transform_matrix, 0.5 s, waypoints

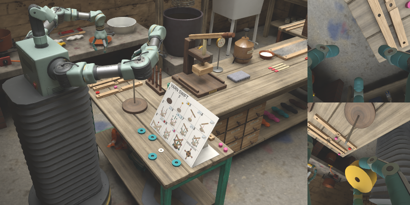R 508 -203 1132, -8 45 -89, -99 -17 1, 87, tips 0 -86 146, 7 5 146, -53 29 151. L 576 391 991, 0 0 -100, -12 -99 0, 72, tips 0 44 147, 38 -22 146, -38 -22 146. Base. Camera -444 -1514 1959, 51 65 -56, 78 -62 -1
right matrix: 0.145 -0.986 -0.081 0.508 -0.877 -0.166 0.451 -0.203 -0.458 0.006 -0.889 1.132; gripper: 0.087; thumb: 0.000 -0.086 0.146; index: 0.007 0.005 0.146; middle: -0.053 0.029 0.151
left matrix: 0.993 -0.118 0.002 0.576 -0.118 -0.993 0.001 0.391 0.002 -0.001 -1.000 0.991; gripper: 0.072; thumb: 0.000 0.044 0.147; index: 0.038 -0.022 0.146; middle: -0.038 -0.022 0.146
base: 0.000 0.000 0.000

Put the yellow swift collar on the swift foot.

right matrix: 0.705 -0.709 0.015 0.541 -0.608 -0.593 0.528 -0.108 -0.366 -0.381 -0.849 1.102; gripper: 0.072; thumb: 0.000 -0.085 0.146; index: -0.007 0.008 0.140; middle: -0.037 0.022 0.151
left matrix: 0.993 -0.118 0.002 0.576 -0.118 -0.993 0.002 0.391 0.002 -0.002 -1.000 0.991
